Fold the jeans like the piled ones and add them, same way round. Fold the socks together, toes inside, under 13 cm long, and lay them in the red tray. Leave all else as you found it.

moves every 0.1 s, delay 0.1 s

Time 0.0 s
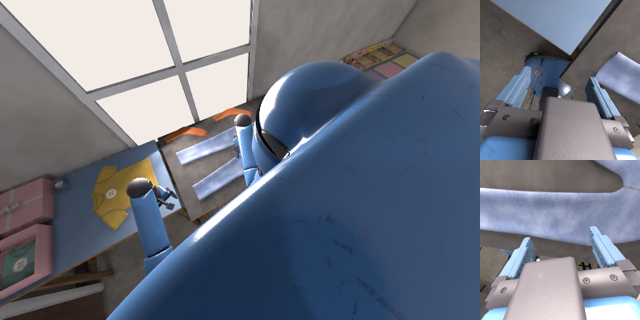C560 R504692375500600500559500580094e519650298 L414690296500600500560500580094e446646224 E446560

hold
E510496
E536487
E567476
E590469
E594467
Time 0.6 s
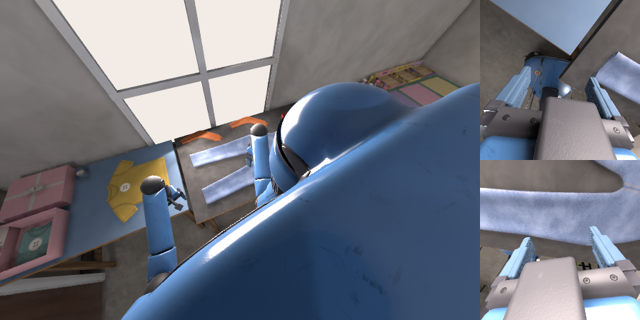C556 R529693371500600500573500569094e531651293 L427691309500600500573500569094e445647233 E457556

E576473
hold
hold
hold
hold
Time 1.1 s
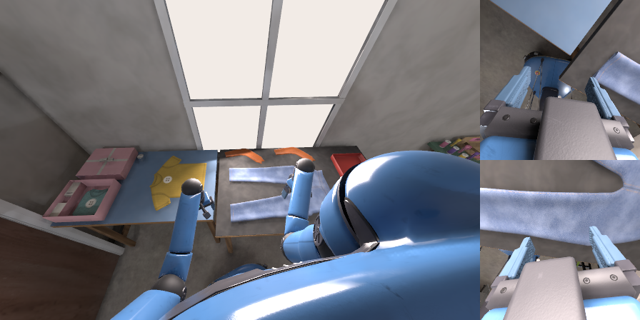C550 R571695353500600500590500543094e548653278 L455693327500600500591500542094e449649248 E475550

hold
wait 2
B500499499
B499495497
B498489493
B497483489
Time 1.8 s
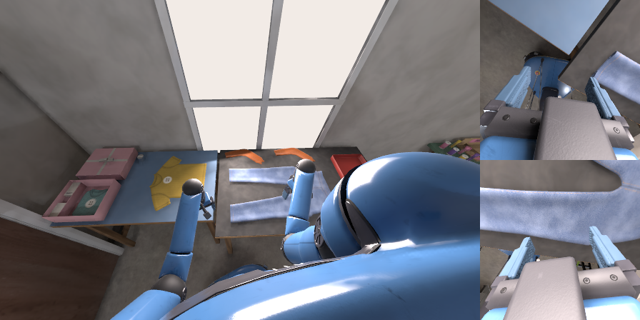C550 R572695353500600500591500542094e549653278 L456693327500600500591500542094e449649248 E475550

B496477485
B495471482
B494466479
B493461475
B492458473
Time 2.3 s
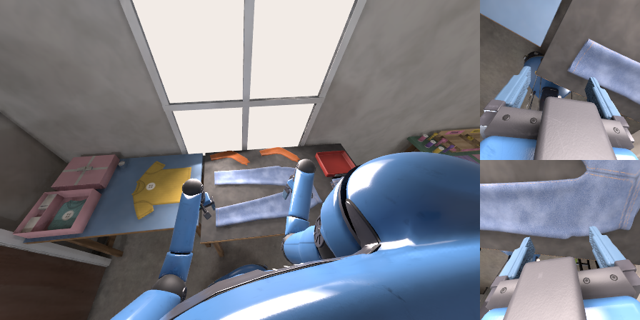C550 R572695353500600500591500542094e546653278 L455693327500600500591500542094e447649247 E475550

B491455471
B491452469
B491450468
B490449467
B490450467
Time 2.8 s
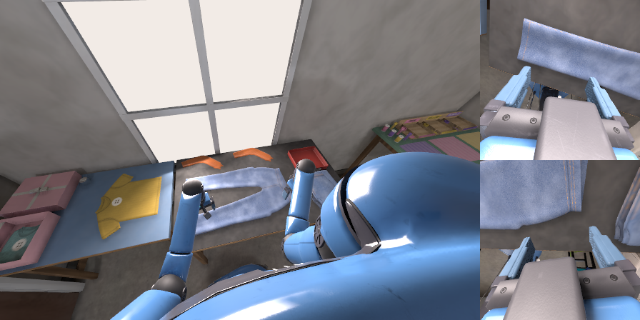C550 R572695353500600500591500542094e545653278 L455693327500600500591500542094e446649247 E475550

B490451468
B491452469
B491454471
B492458473
B493462475
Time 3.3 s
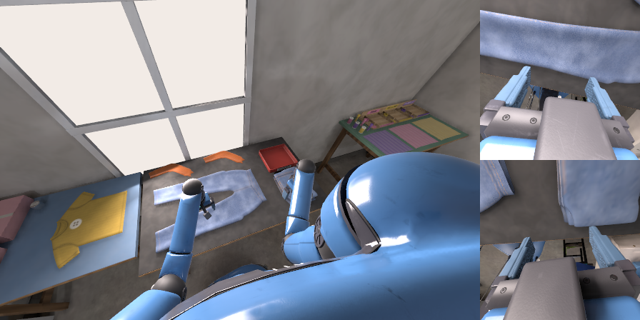C550 R571695353500600500591500542094e545653278 L455693327500600500591500542094e446649247 E475550

B494466478
B495471482
B496477486
B497483489
B498490493
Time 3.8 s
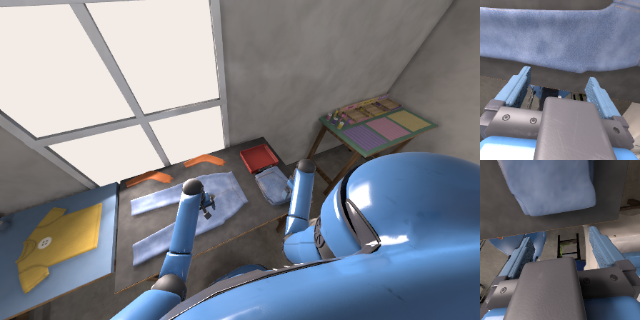C550 R571696353500600500591500542094e547653278 L455693327500600500591500542094e447649248 E475550

B500496497
hold
hold
hold
hold
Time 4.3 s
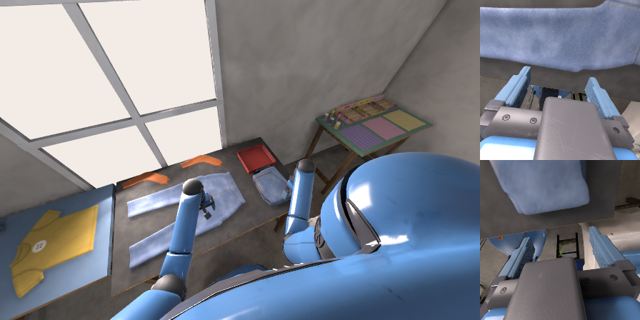C550 R572695353500600500591500542094e549653278 L455693327500600500591500542094e449649248 E475550

hold
E507504
E530514
E559529
E582540
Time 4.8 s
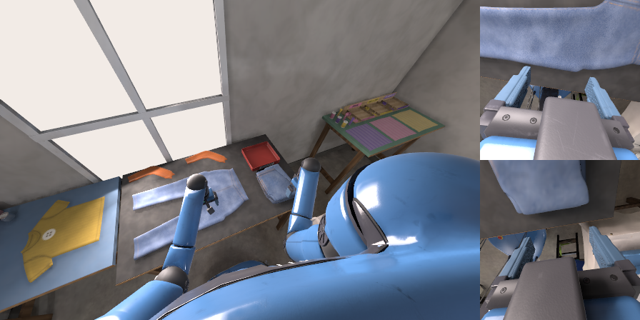C552 R580695348500600500593500536094e552653275 L462693330500600500593500536094e450649252 E479552

E586541
E567532
hold
hold
hold
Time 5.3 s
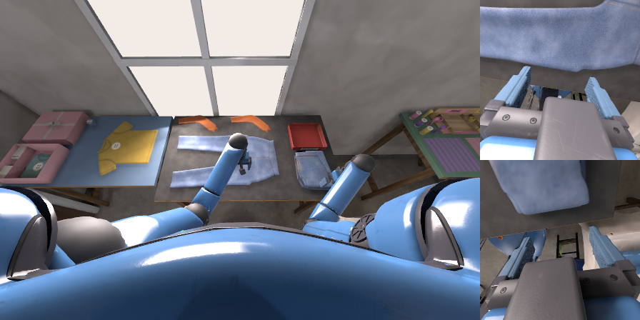C562 R616691316500600500600500501094e564649257 L500689340500600500600500501094e461645271 E499562

hold
hold
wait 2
B502501500
B507504500
B515507500
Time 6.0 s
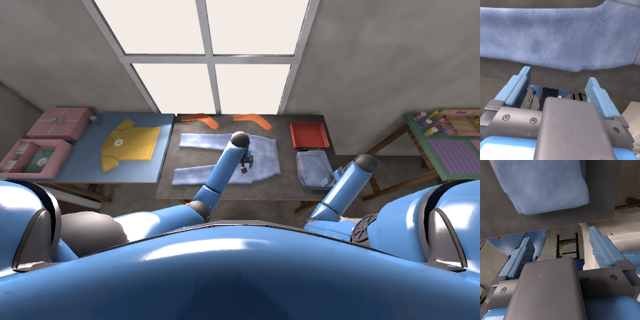C562 R617691315500600500600500500094e565649257 L501689340500600500600500500094e462645272 E500562

B522510500
B528513500
B531515501
B533516501
B533515500
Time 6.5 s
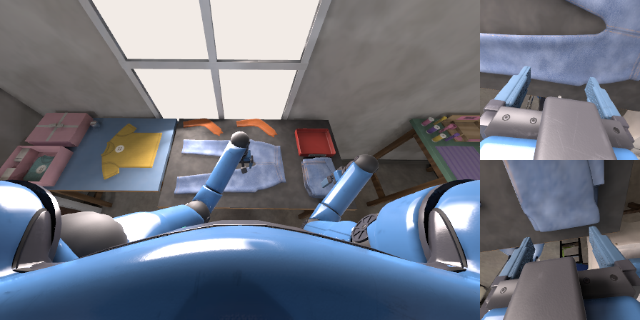C562 R617691314500600500600500500094e566649254 L501689340500600500600500500094e463645269 E500562

B531514500
B525512500
B520510500
B514506500
hold
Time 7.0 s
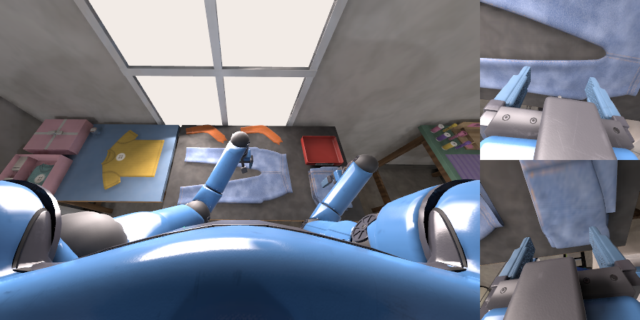C562 R617691314500600500600500500094e566649255 L501689340500600500600500500094e462645270 E500562

hold
hold
hold
hold
hold
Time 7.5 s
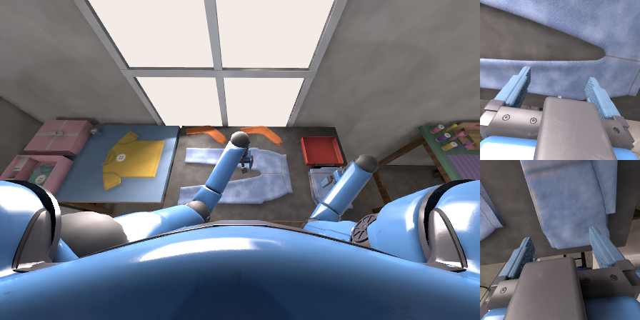C562 R617691315500600500600500500094e564649257 L500689340500600500600500500094e461645273 E500562

hold
hold
hold
R489500498500493500500 L489500493500507500500
R478500498500485500495 L477501487500515500495
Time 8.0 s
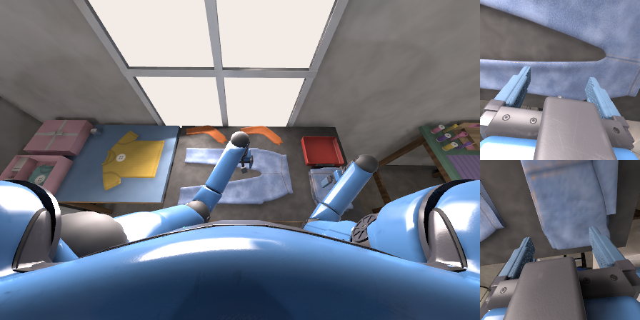C562 R617691315500600500600500502094e565649257 L500689340500600500600500498094e462645272 E500562

R473500497500483500500 L471502485500517500500
R473500497500483500493 L471502485500517500493
R474501497500483500500 L472501486500517500500
R475501497500483500497 L473501486500517500500
R476501498500483501500 L474502485500517501497
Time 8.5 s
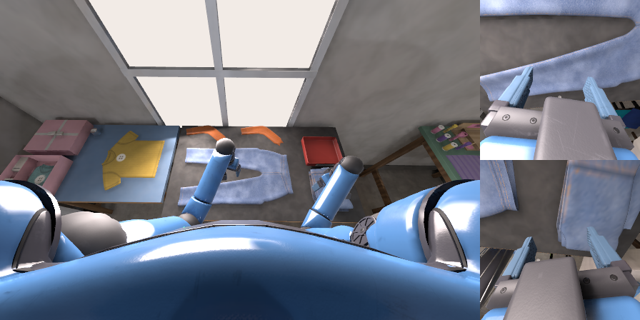C562 R603692313501600500594499534084e558650250 L485690332501600500594499466087e454649261 E500562

R475501498500483501500 L473502485500516501495
R474501497500484500500 L473501486500516500500
R474501498500484500496 L473501486500517500500
R474501498500483501500 L473502485500517501500
R475501498500483501497 L473502485500517501495
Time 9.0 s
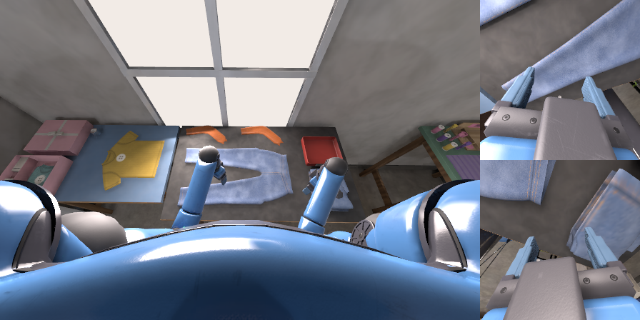C562 R588692312500600500579500562080e553651243 L470691324500600500578500438082e448650250 E500562

R475501497500484500500 L473502486500517500500
R475500497500483500500 L473502486500517500500
R475501497500483501500 L473501485500517501500
R475501498500484501495 L472501485500517501495
R474501498500484500500 L472502485500517500500
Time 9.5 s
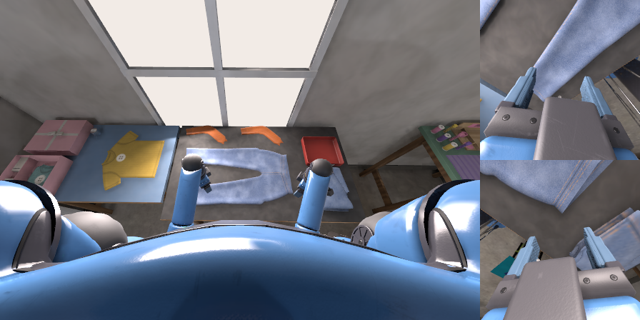C562 R574693311500600500555500584072e552650237 L455692316500600500554500416072e446650239 E500562

R474500498501483500500 L473502485500516500500
R475500498500483501500 L474502486500517501500
R475501498500483501495 L473501486500517501495
R475501498500483500500 L473501486500517501500
R475501497500483500500 L473502486500517501500
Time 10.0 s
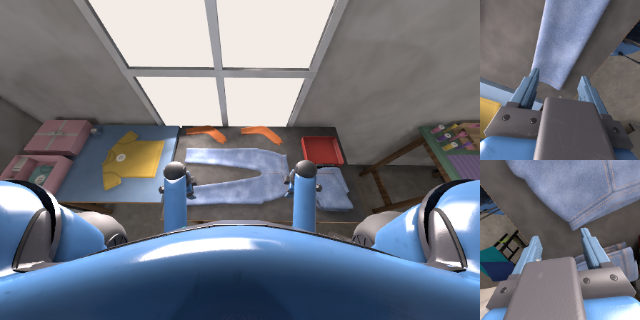C562 R560693310500600500525500597067e553650232 L439693308501600500525500403067e448649230 E500562

R475501497500483501500 L473502485500517501500
R476501498500485501500 L475501486500516500500
R485500499500491501500 L485501492500510500500
R495500499500497500497 L495500497500503501497
R500500500500500500497 L499500500500500501497
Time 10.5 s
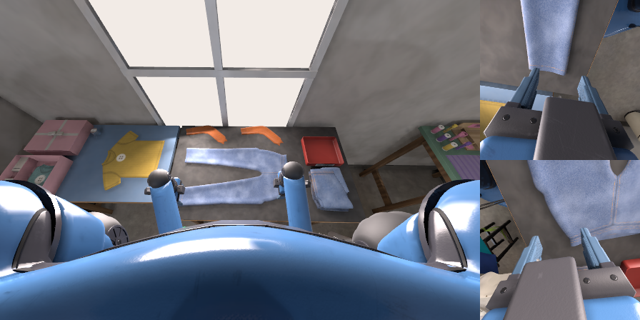C562 R549694309500600500500500600067e556649230 L428694301501600501499501400067e453649227 E500562

R501500500500500501497 L500500501500500501497
hold
R500499500
hold
hold
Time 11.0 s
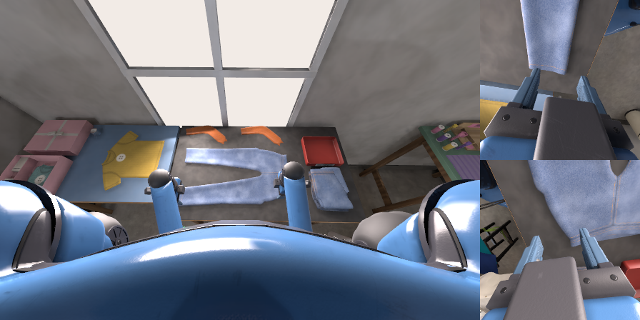C562 R549694309499600500500500600064e555649230 L428694302500600500499500400064e452648226 E500562

hold
R500502500 L500501500
R500508500e500508500 L500507500e500508500
R500516500e500517500 L500516499e500517500
R500522500e500521500 L500522499e500521500
R500526500e500520499 L500526500e500521500
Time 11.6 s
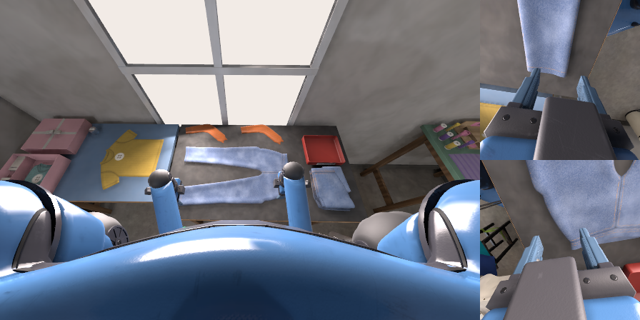C562 R549694309499600500500500600064e555648230 L428694301500600500499500400064e452647226 E500562

R500524500e500520499 L500524500e500520500
R500520500e500520500 L501521500e500520500
R500518500e500520500 L500518500e500520501
R500519500e500520500 L500519500e500520501
R500516500e500520501 L500516500e500520501
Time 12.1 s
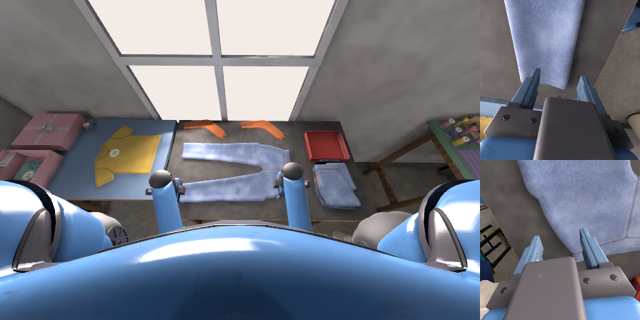C562 R549695309499600500500500600064e555648230 L428695301500600500499500400064e453647226 E500562

R500510500e500517501 L500510500e500517502
R500503500
hold
hold
hold
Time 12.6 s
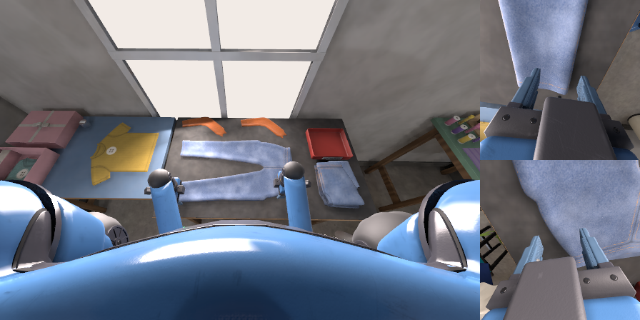C562 R549693309499600500500500600064e555649230 L428694301500600500499500400064e452648226 E500562

hold
R500504498501500499496 L500503498501500499495
R500508495503500499490 L500507495502499499490
R500509495504500500500 L500508495503499500500
R500509497503500500500 L500508496503500500500
R500509499 L500508498
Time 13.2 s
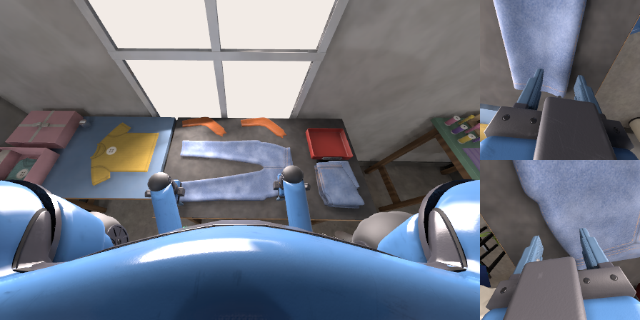C562 R549696307500600504500496600062e556649226 L428696300500600503500503400054e454648223 E500562

R500509500 L500509500501500500500
R500508500 L500509501
R500507500 L500507500
L500504499
hold
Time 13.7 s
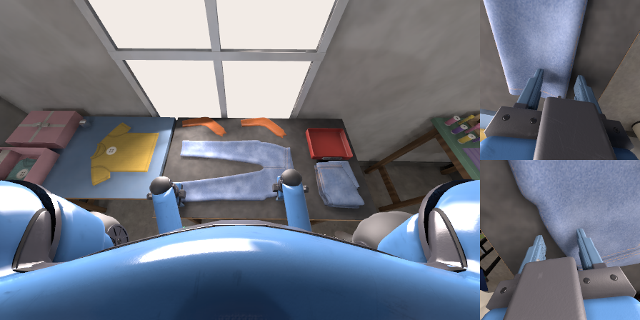C562 R549701307500600505500495600054e556648225 L428701300501600505500505400054e455647221 E500562

R500500500 L500500500
hold
hold
hold
R500501500 L500501500
R500503500 L500503500
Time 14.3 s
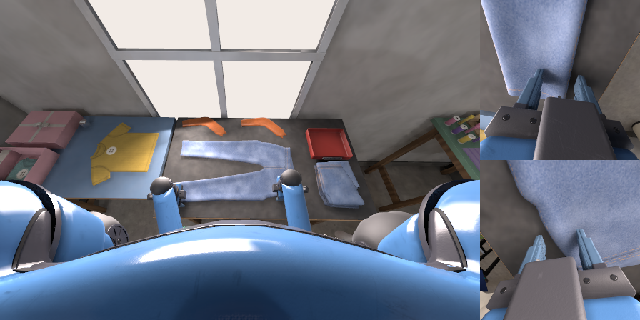C562 R549701307500600505500495600054e556648225 L428701300501600505500505400054e455647221 E500562

hold
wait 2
R500502500 L500502500
R500503500 L500503500
R500503500 L500503500
hold
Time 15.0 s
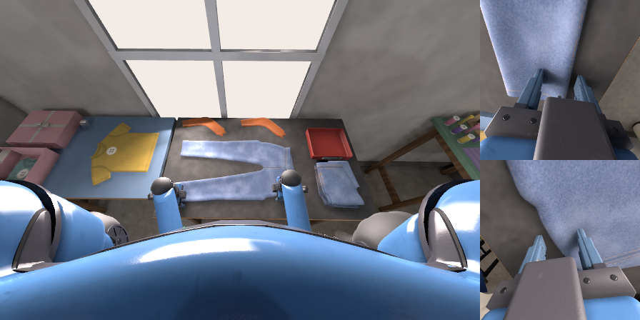C562 R549702307500600505500495600054e556648225 L428702300500600505500505400054e455647222 E500562

hold
R500503500500500500494 L500502501500500500494
R500502501501500500488 L500502502500500500489
R500502502
R500502503500500500482 L500502502500500500490
R500502503 L500502502
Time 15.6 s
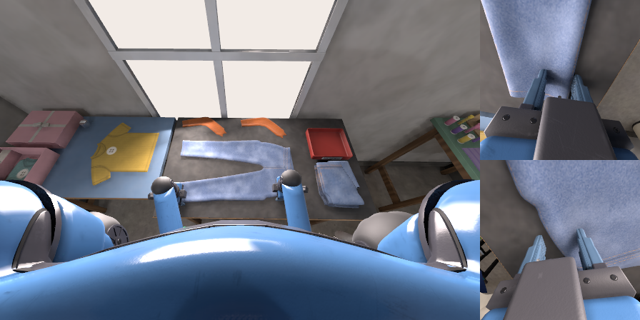C562 R549702308500600505500495600048e556648225 L428702301500600505500505400038e455647223 E500562

R500502502500500500490 L500501501500500499490
R500502501 L500501502
R500502500499500500490 L500502501499500500497
R500502501499501500490 L500502501
R500502501499501500495 L500502501499500500491
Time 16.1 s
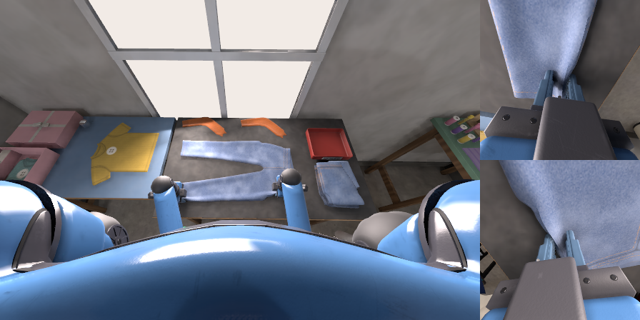C562 R549702309500600506500494600022e556649226 L428702302501600506500506400024e454648223 E500562

R500502501 L500502502
R500502501500500499492 L500502501499500500495
L500502502
R500503501499500500500 L500502502500500500493
hold
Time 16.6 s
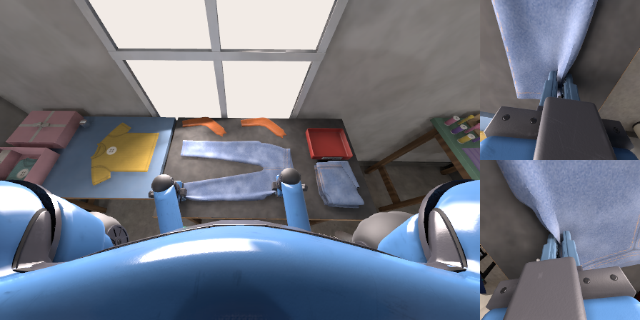C562 R549702310501600506501494600012e556649227 L428702303501600505500505400009e454648224 E500562

L499503501500500500506
hold
R500502501500500500494 L500503501500500500495
R500502501500500500494
R501503501500500500494 L500502501500500500494
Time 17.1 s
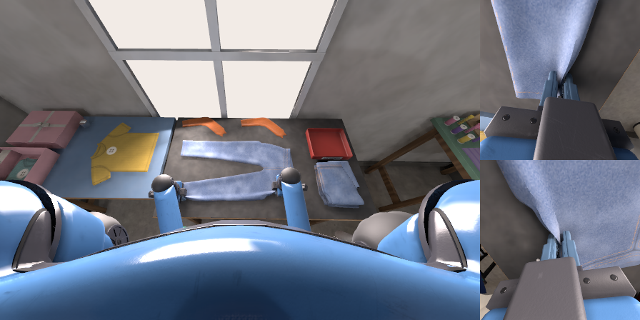C562 R549702310500600506501494600012e556649228 L428702303501600505500505400013e454648224 E500562

L500502501500500500494
R500502501 L500503500499500500500
hold
hold
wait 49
R500496502502500500500 L500494502502500500500
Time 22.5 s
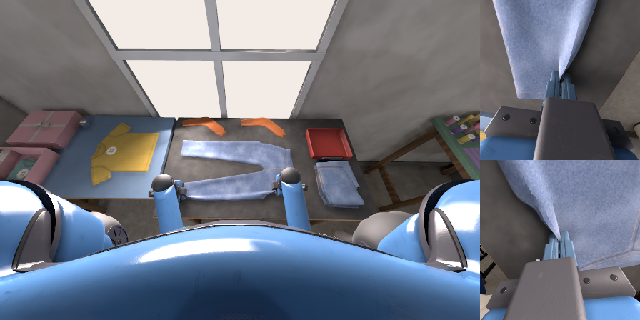C562 R549702310500600506501494600007e556649228 L428702303501600505500505400007e453648225 E500562

R500489503504500500500 L501487504504500500500
R501485504505500500500 L501483506505500500500
R501484504505500500500 L501482508505500500500
R500484505505500499500 L501483510506500500500
R500484506505500499500 L501484511506500500500
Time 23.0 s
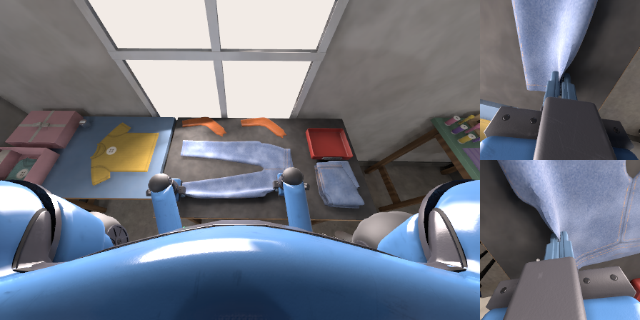C562 R549696311500599512501488599004e556648225 L428695305501599512500512401007e454648223 E500562

R500484507505500500500 L502486513504500500500
R500484509504500500500 L502486516503500500500
R500483512503500500500 L502486518503500500500
R501483514503500500500 L502487521503500500500
R501484515503500500500 L502488523503500500500
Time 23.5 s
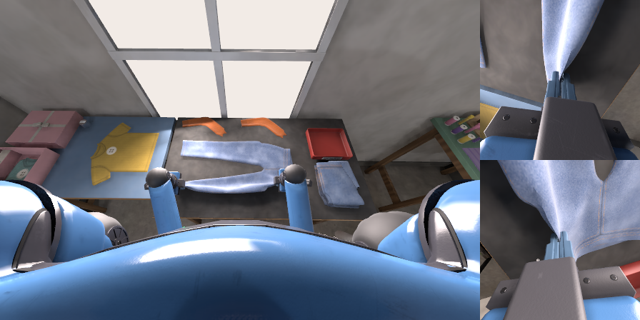C562 R549687316500598520500480598004e556649227 L429687313500598520500520402005e452649227 E500562

R500485515503500500500 L501490525503500500500
R500486516 L500492526
R500487517 L500492528
R500488518501500500500 L499493531
R500489520 L499494533
